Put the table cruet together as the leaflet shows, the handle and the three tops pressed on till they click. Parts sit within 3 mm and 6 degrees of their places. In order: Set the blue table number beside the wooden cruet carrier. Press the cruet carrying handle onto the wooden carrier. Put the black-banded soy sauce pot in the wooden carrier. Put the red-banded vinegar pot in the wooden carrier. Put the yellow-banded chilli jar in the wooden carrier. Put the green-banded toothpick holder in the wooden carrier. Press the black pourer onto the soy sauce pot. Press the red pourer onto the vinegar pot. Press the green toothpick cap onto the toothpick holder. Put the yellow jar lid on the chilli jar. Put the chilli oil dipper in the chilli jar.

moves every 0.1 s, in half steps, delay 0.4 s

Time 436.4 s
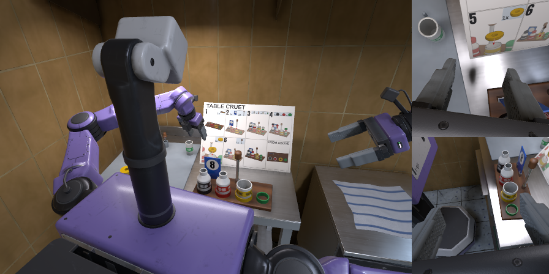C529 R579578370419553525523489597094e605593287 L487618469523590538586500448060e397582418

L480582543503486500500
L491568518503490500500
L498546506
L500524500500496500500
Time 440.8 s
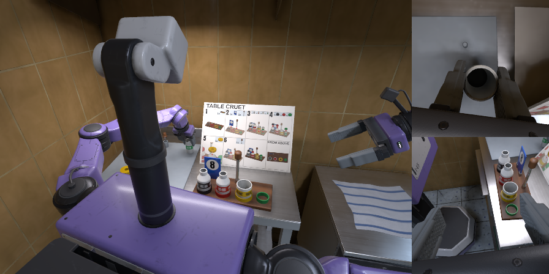C529 R579578370419553525523490597094e605593287 L476644497517589542593500462037e400593421

L555426397500520500500
L563452383500518500500
L568476373499516502500
L570490370499516502500
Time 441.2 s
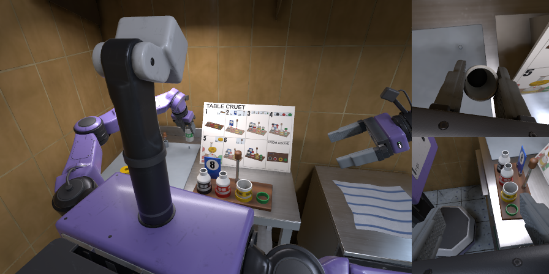C529 R579578370419553525523489597094e605593287 L479622491522589540588500453037e400584420

L570498367497516500500
L571500366498516499500
L573502367498516499500
L576502369500516500500
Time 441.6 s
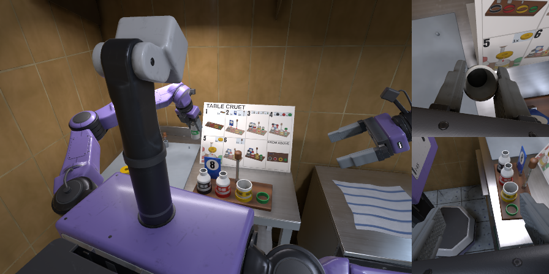C529 R579578370419553525523489597094e605593287 L487614475525589539584500445037e399581419

L579502372500516500500
L582502374500516500500
L589502379497516500500e578488506
L592500384497516500500e589490505
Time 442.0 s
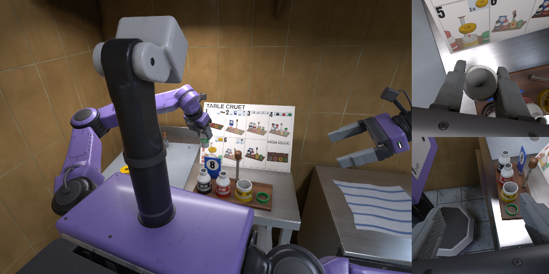C529 R579578370419553525523489597094e605593287 L500614452528589536578500438037e404577419

L602500391498516499500
L610502400500516500500
L617508411500516500500
L620522420500518500500
